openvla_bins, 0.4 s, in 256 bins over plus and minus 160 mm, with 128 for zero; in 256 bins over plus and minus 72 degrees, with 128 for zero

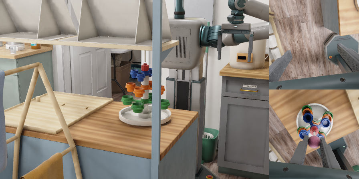R 51 -219 1769, 1 97 25, -49 -21 85, 32. L 475 -150 1784, 0 97 26, -91 -10 40, 128. Base. Camera 618, 0 -97 -26

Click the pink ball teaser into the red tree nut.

128 134 129 128 128 128 42 128 128 128 128 128 128 255 128 128 128
